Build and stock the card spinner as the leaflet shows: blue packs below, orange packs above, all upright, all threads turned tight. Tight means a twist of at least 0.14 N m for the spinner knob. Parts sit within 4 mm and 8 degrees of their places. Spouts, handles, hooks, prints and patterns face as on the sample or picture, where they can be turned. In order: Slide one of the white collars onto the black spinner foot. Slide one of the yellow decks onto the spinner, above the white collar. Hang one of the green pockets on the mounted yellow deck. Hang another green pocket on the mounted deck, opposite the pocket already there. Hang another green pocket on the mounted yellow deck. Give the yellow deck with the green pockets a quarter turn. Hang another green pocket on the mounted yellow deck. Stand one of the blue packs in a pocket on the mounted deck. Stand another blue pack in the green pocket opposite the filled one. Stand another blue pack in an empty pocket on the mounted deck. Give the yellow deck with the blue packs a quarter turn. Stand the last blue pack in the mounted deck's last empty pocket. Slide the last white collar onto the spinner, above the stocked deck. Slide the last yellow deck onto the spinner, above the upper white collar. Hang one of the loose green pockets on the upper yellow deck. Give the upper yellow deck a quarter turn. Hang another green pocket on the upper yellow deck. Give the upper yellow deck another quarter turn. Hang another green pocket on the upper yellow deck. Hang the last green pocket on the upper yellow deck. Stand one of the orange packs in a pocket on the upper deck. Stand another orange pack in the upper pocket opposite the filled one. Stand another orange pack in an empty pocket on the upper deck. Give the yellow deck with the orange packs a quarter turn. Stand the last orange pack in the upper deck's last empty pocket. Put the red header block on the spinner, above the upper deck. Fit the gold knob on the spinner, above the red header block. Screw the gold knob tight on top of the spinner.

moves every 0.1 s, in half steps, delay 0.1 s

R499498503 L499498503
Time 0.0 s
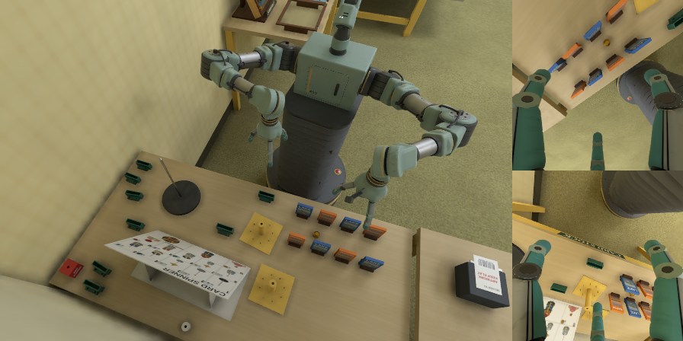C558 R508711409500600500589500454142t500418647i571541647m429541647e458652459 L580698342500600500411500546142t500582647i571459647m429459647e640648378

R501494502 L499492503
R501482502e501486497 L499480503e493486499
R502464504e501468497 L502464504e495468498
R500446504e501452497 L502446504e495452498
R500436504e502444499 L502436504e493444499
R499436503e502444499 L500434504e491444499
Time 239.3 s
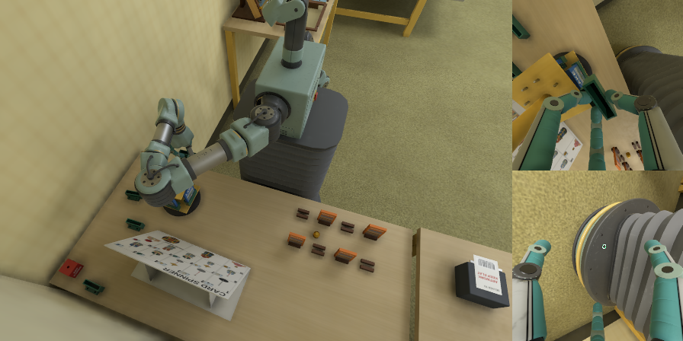C558 R574852505496587451433461437142t500418647i571541647m429541647e576731530 L426716404499600499527502596020t500521646i514490645m487490645e429657335

hold
hold
L487496491500498500500
L470494481
L455488470500496500500
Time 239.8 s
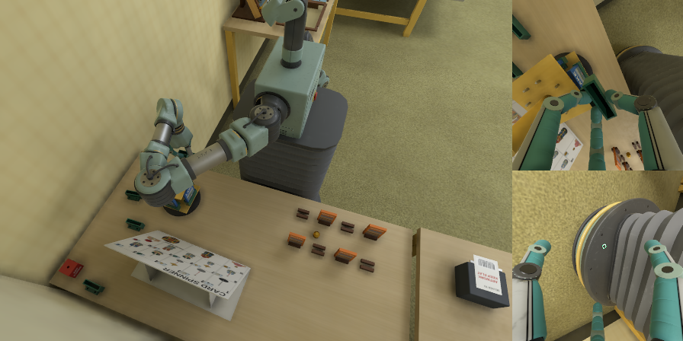C558 R574852505496587451433461437142t500418647i571541647m429541647e576731530 L424716404499600498527502596020t500521646i514490645m487490645e429657335

L454482466
L463480466
L475486467500498500500
L488498478m502505498
L497508488
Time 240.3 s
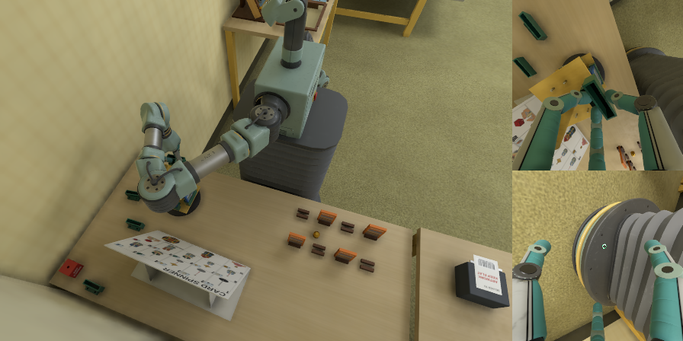C558 R574852505496587451433461437142t500418647i571541647m429541647e576731530 L415713396500600499525501597020t500521646i514490645m487490645e433655330

L501510498
Lm503504498
L502500501
hold
hold
hold
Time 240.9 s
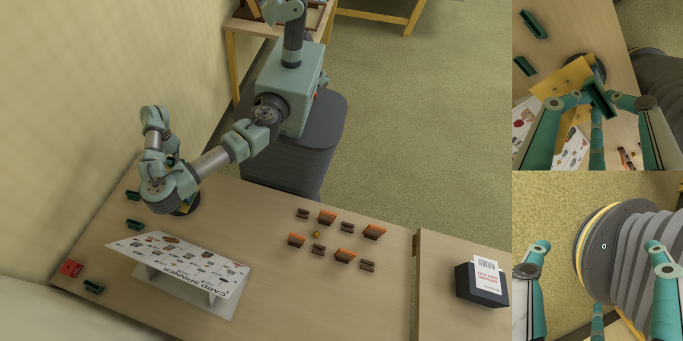C558 R574852505496587451433461437142t500418647i571541647m429541647e576731530 L415715396500600498525502597020t500521646i514490645m487490645e434656329

hold
hold
L504496499
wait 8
L502498500
L500500498
L499504494
L496506493
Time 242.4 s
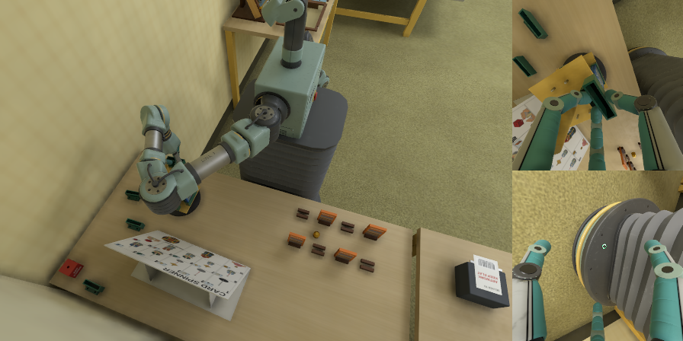C558 R574852505496587451433461437142t500418647i571541647m429541647e576731530 L415715396500600499525502597020t500521646i514490645m487490645e434656329

L496506493
L499508496
L501510498
L502510500
L502510500
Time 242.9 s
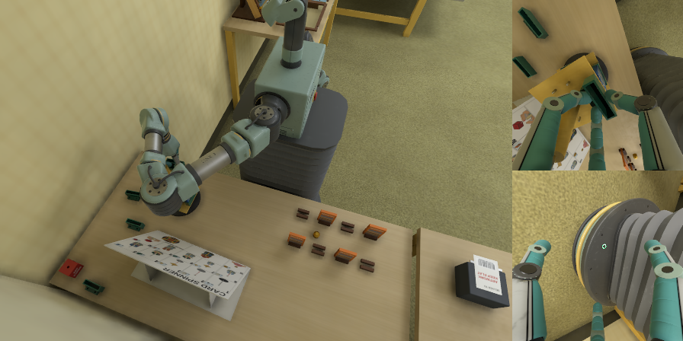C558 R574852505496587451433461437142t500418647i571541647m429541647e576731530 L414717395500600499525501597020t500521646i514490645m487490645e434657328

L502510500
L502510501
L502510501
L502508501
L502506500
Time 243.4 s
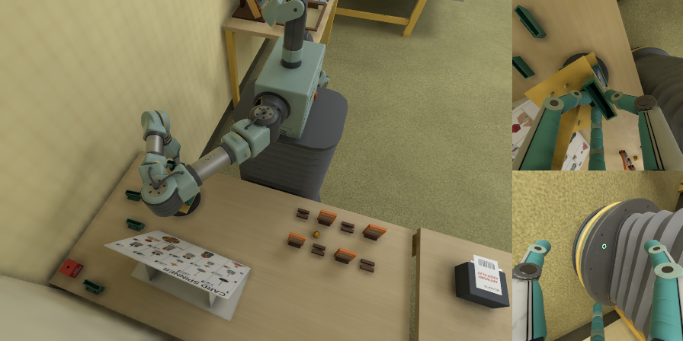C558 R574852505496587451433461437142t500418647i571541647m429541647e576731530 L414720395500600498525502597020t500521646i514490645m487490645e434658328

hold
hold
hold
L496498501500488500500
L490498502500474500500
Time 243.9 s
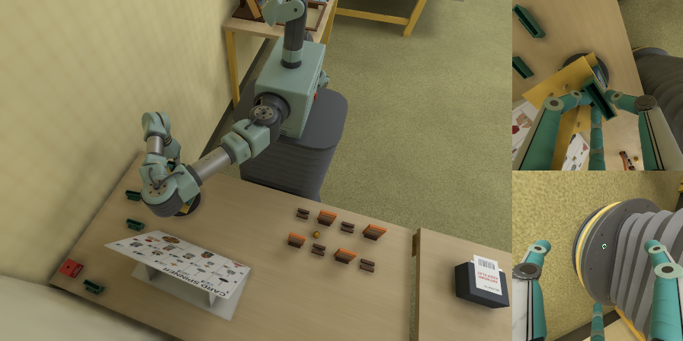C558 R574852505496587451433461437142t500418647i571541647m429541647e576731530 L414721395500600498523502597020t500521646i513490644m487490645e434658328

L484496504500462500500
L482496502500456500500
L479498499500450500500
L477498498500446502500
L474498496500442502500
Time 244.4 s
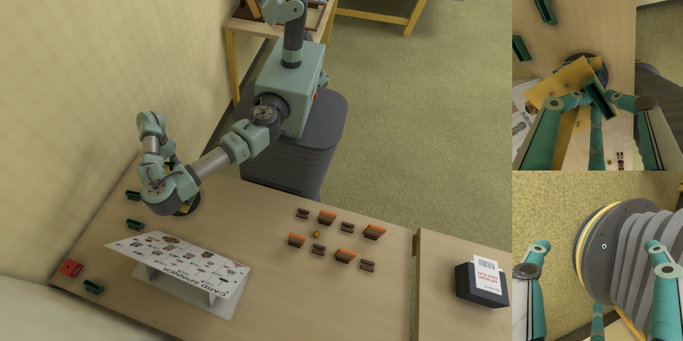C558 R574852505496587451433461437142t500418647i571541647m429541647e576731530 L410721395501600498492502600020t500521646i513490644m487490644e433659330

L473498492500440502500
L475498490500436500500
L474498486500436500500
L475496484500436500500
L479496481500438500500
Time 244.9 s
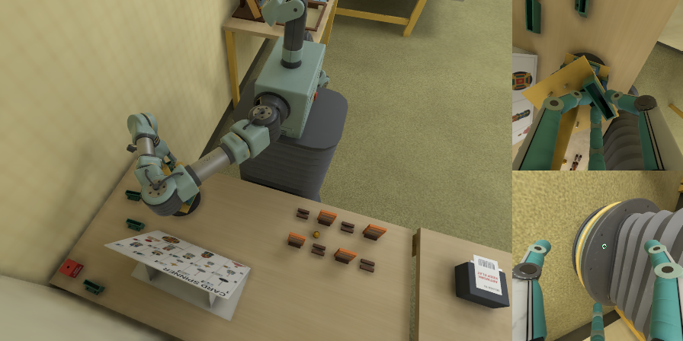C558 R574852505496587451433461437142t500418647i571541647m429541647e576731530 L403721392501600499442502581020t500520646i513490644m487489644e433661330

L483498480500440500500
L484498479500442502500
L487498481500446502500
L489496482500452502500
L492496484500458500500
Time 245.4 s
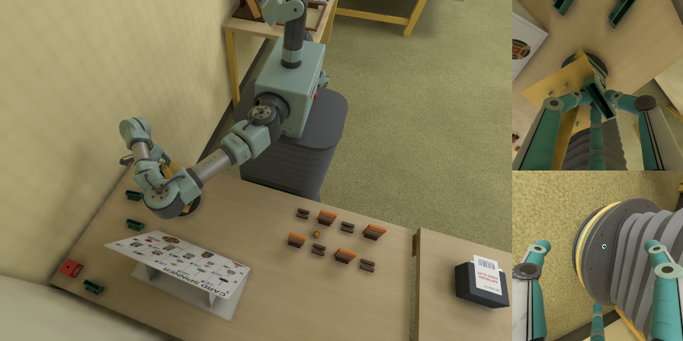C558 R574852505496587451433461437142t500418647i571541647m429541647e576731530 L399721388501600499414501551020t500521646i513490644m487489644e435663328

L494498485500464500500
L498498490500478500500
hold
hold
hold
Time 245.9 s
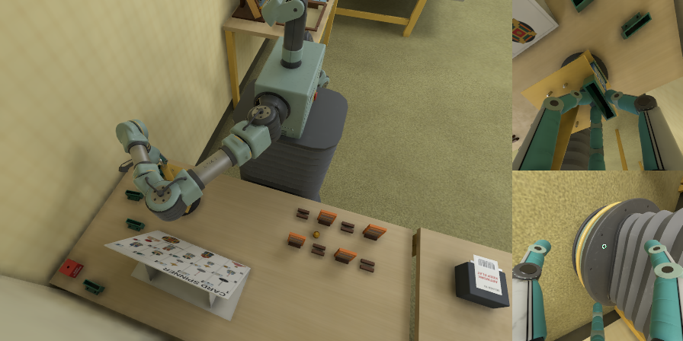C558 R574852505496587451433461437142t500418647i571541647m429541647e576731530 L398721386501600500406501533020t500521646i513490644m487489644e436663327

Lt500497499i499502499m501503499
L502496500t500499500i499500500m501500500
Lt500501500i501499500m499499500
Lt500503500i503499500m497499500
Lt500504499i504498500m496498500
Lt500505500i506498501m493498501
Li506498501m493498501
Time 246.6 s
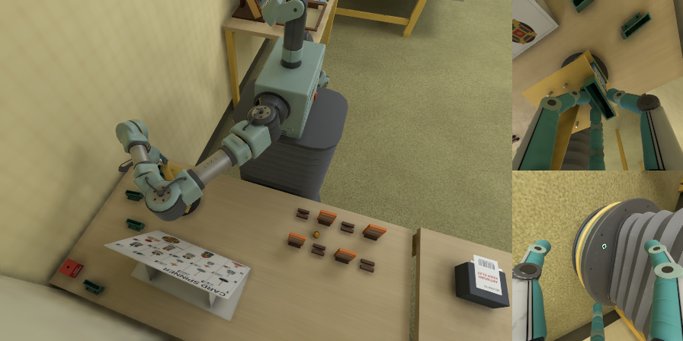C558 R574852505496587451433461437142t500418647i571541647m429541647e576731530 L398720386501600500406501533029t500526646i517487645m483487645e436663327

Li506499501m494499501
Li504499501m496500501
Lm497500501
Li502500501
hold
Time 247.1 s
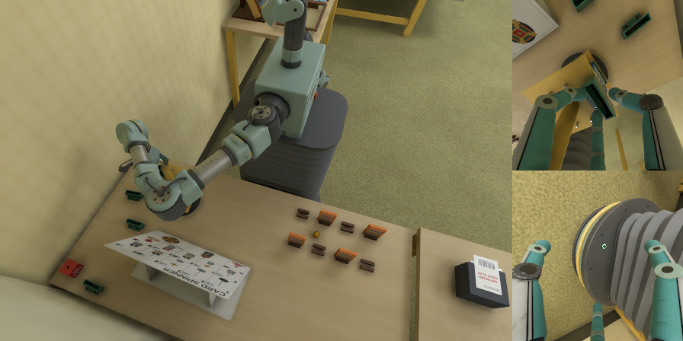C558 R574852505496587451433461437142t500418647i571541647m429541647e576731530 L398720386501600500406501533038t500527647i523486646m477486646e436663327

hold
L502478500t500504500i503498500m497498500
L498460499500504500500i503498500
L476450496500524500500m497499500
L450456490500550500500
L427466488500572500500
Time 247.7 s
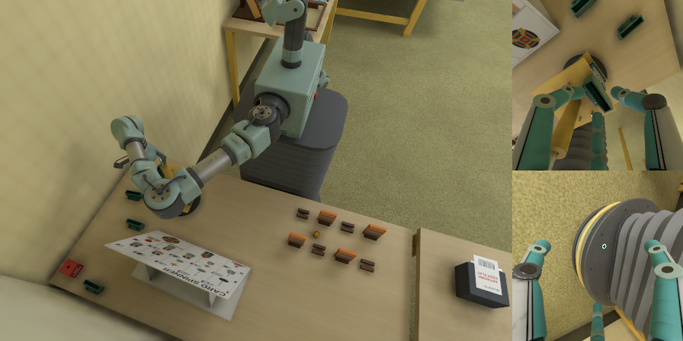C558 R574852505496587451433461437142t500418647i571541647m429541647e576731530 L396714385501600500409501541045t500531647i526485647m474485647e435661327

L416476486500580500500
L413502491500584502500
L415528497500582502500
L420564502500580502500
L429590504500576502500
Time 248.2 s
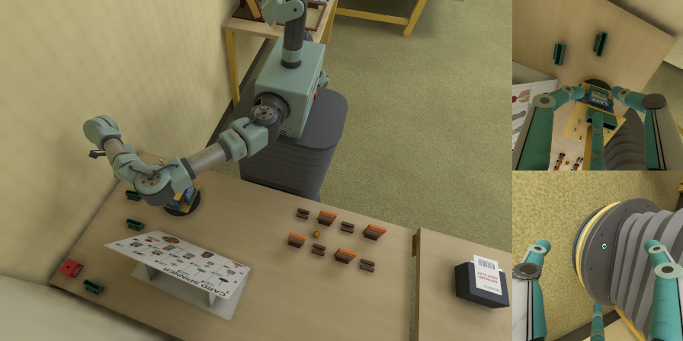C558 R574852505496587451433461437142t500418647i571541647m429541647e576731530 L376715383501600500450501587046t500531647i527485647m473485647e429656335

L439604503500574502500
L445602502500570502500
L451592500500566502500
L458584498500560502500
L471572499500546502500
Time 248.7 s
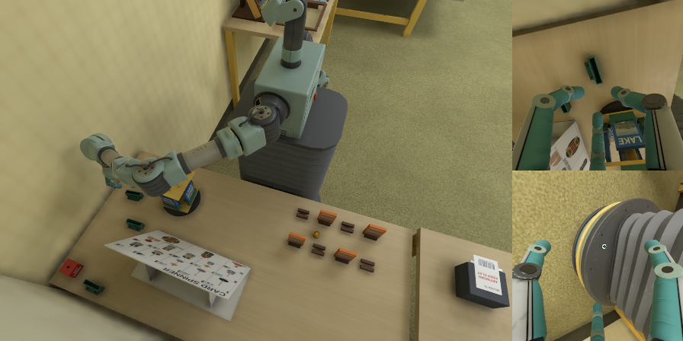C558 R574852505496587451433461437142t500418647i571541647m429541647e576731530 L362737384501600500504500600046t500531647i527485647m473485647e422665347

L481562499500530502500
L492546500500516502500
L498534499
L502518500
hold
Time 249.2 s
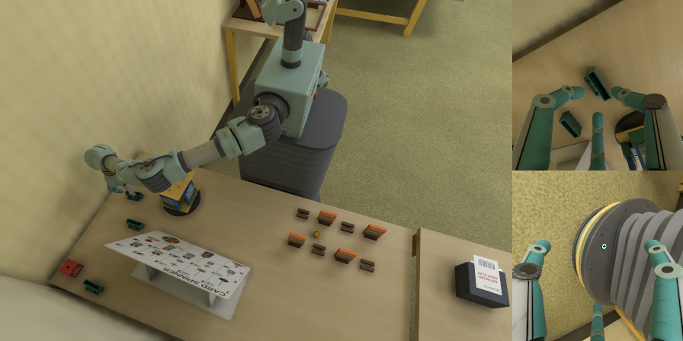C558 R574852505496587451433461437142t500418647i571541647m429541647e576731530 L358750383500600500523500597046t500531647i527485647m473485647e420673354

hold
hold
L502512500500496500500
L500526502500494502500
L500540502
L499542502
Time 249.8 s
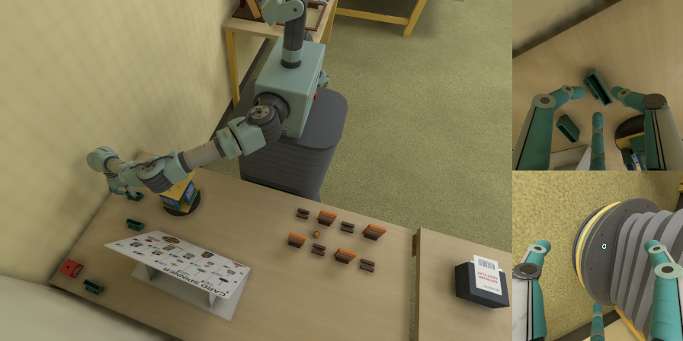C558 R574852505496587451433461437142t500418647i571541647m429541647e576731530 L358754384500600500520500598046t500531647i527485647m473485647e420674355

L500538500500498500500
L502528500
L502514500
hold
hold
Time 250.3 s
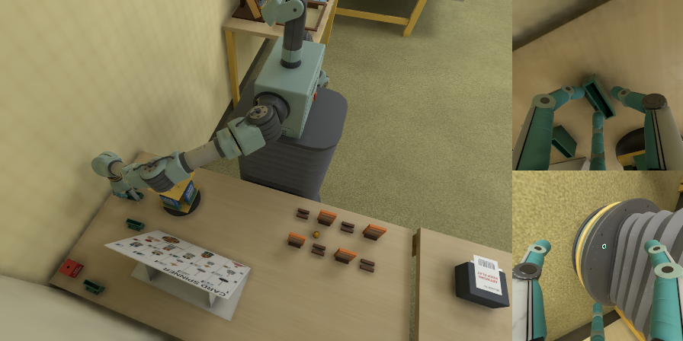C558 R574852505496587451433461437142t500418647i571541647m429541647e576731530 L358761384500600500519500598046t500531647i527485647m473485647e420679358

hold
Lt500491500i493504500m507504500
Lt500488500i490506500m510506500
Lt500489500i490506500m510506500
Lt500496498i495503498m505503498
Lt500494497i493504496m507504496
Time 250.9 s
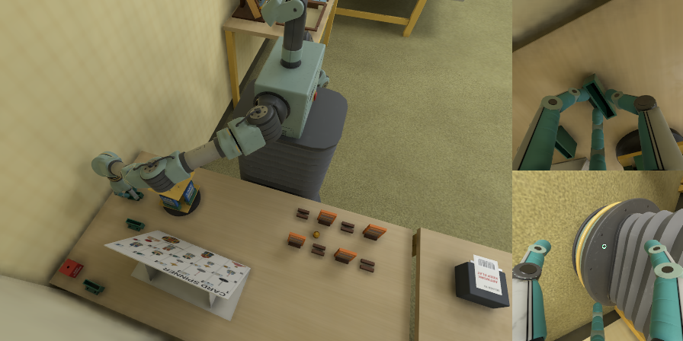C558 R574852505496587451433461437142t500418647i571541647m429541647e576731530 L358761384500600500519500598027t500521647i518489647m481489647e420679358

Li494504496m506504496
Lt500493498i495504498m505504498
Li497504499m503504499
Lt500493497i498505499m502504499
Lm502505499
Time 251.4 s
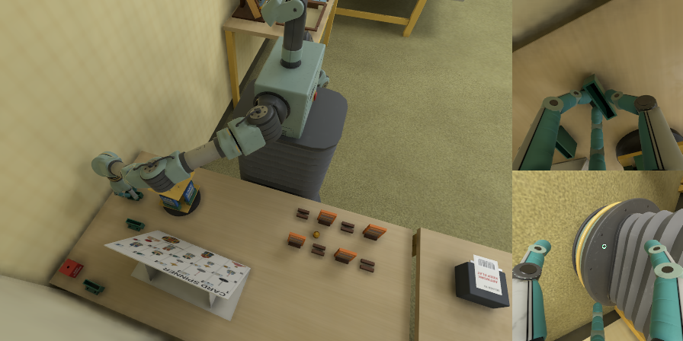C558 R574852505496587451433461437142t500418647i571541647m429541647e576731530 L358761384500600500519500598022t500521646i515490645m485490645e420679358

hold
Lt500494498i496504498m504504498
L502486500
L502464500
L503436505500502500500
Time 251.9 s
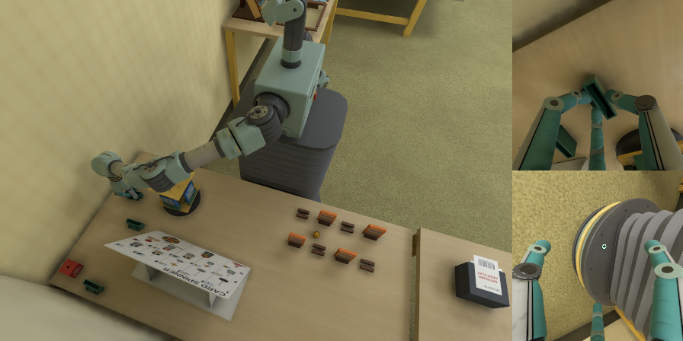C558 R574852505496587451433461437142t500418647i571541647m429541647e576731530 L358760384500600500519500598021t500521646i514490645m486490645e420679358

L508412516500504500500
L516390531498508500500
L528372545498510500500
L544366553498512500500
L564368558500510498500
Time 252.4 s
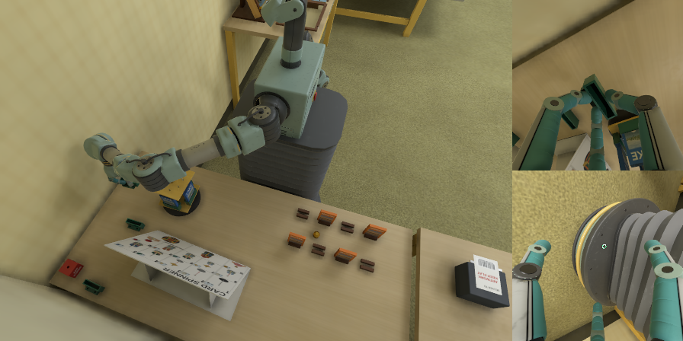C558 R574852505496587451433461437142t500418647i571541647m429541647e576731530 L361738390499600499524501597021t500521647i514490645m486490645e419667353

L583378558500508498500
L599388556500506498500
L614402552500506500500
L625414547500508500500
L633436528t500493497i498505498m502504498
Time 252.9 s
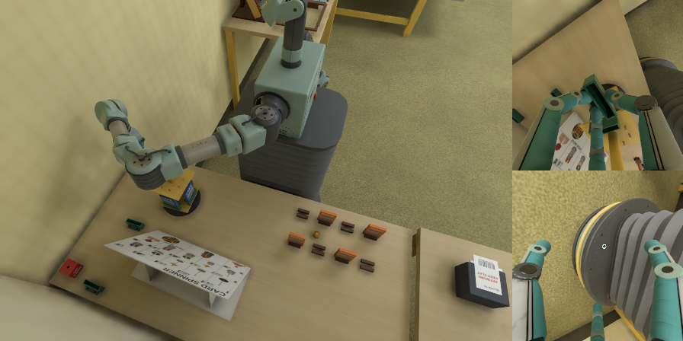C558 R574852505496587451433461437142t500418647i571541647m429541647e576731530 L384710403498600499531502595021t500521647i514490645m486490645e423651345

L637460505500506498500
L630488477
L613508459500504498500i497503498m503504498
L590526455
L567534463
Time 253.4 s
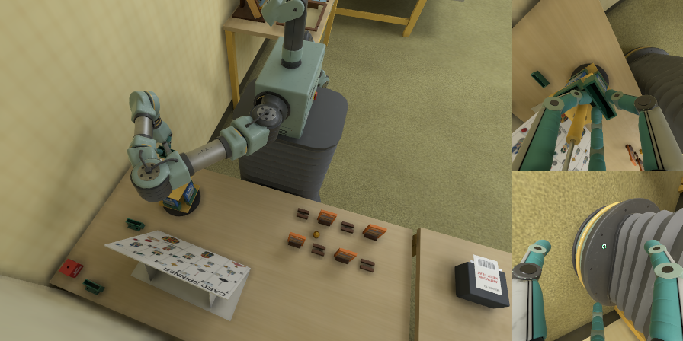C558 R574852505496587451433461437142t500418647i571541647m429541647e576731530 L412707399498600498534503594020t500521646i514490645m486490645e431651333

L544538477
L522536488
L507526496
L502514500
hold
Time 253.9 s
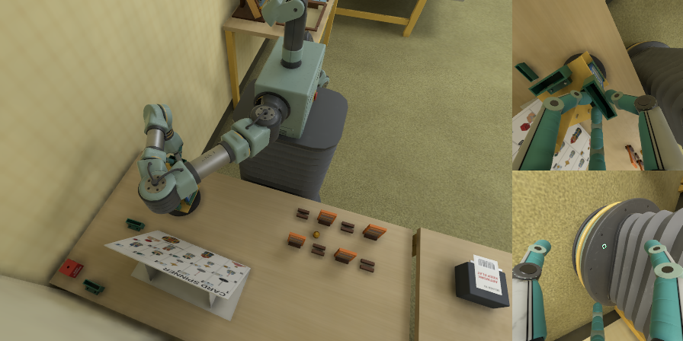C558 R574852505496587451433461437142t500418647i571541647m429541647e576731530 L417715396499600498534502594020t500521646i513490644m486490645e434655329

hold
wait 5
Li498505499
hold
L500498498
L499500494500502498500
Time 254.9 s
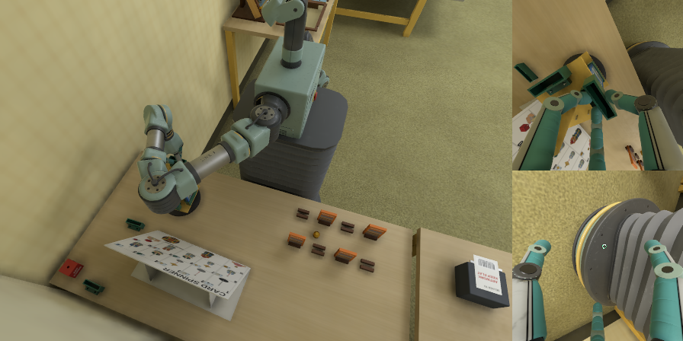C558 R574852505496587451433461437142t500418647i571541647m429541647e576731530 L417715396499600498534502594020t500521646i514490645m486490645e434655329

L496502493
L496502493501500498500
L496502493501500498500
L498502492
L499504494
